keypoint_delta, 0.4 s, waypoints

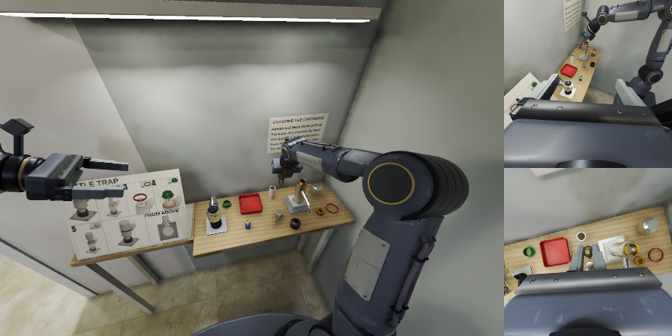R 133 480 563, -2 88 47, 100 0 6, 15. L -307 260 292, 82 43 39, 48 -12 -87, 110. Base. Camera 684, 0 62 79, 100 0 0

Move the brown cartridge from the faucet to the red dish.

R371600498513501499482501498 L500500500499500500499500500 B500500500
